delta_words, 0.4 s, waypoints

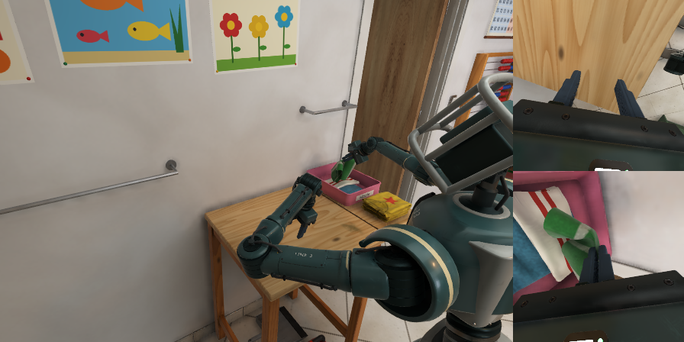R 475 589 1396, -40 65 64, -35 -76 55, 4. L 144 625 840, -13 97 22, 51 26 -82, 56. Base. Camera 762, 0 43 90, 100 -1 0

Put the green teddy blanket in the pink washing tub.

R right 43 down 74 near 66 tipnear 23 tipright 14 open 2 L right 0 B500500500
